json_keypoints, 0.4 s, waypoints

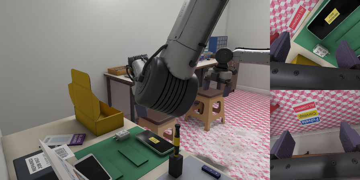R 440 -66 122, 4 10 -99, -93 -35 -7, 94. L 348 325 119, -13 -13 -98, -80 60 3, 94. Base. Camera -277 540 403, 92 -25 -30, -27 -96 -2
{"right": {"points": [435.5, -77.3, 241.2, 493.5, -45.5, 126.1, 387.2, -85.6, 117.8]}, "left": {"points": [363.5, 339.6, 237.1, 302.3, 358.5, 120.7, 393.9, 290.6, 117.4]}, "base": [0.0, 0.0, 0.000]}

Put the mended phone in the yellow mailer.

{"right": {"points": [435.5, -77.4, 241.3, 493.5, -45.6, 126.1, 387.1, -85.8, 117.8]}, "left": {"points": [361.5, 328.7, 230.6, 318.8, 378.1, 114.9, 354.7, 269.9, 111.6]}, "base": [-0.1, 0.2, 0.000]}
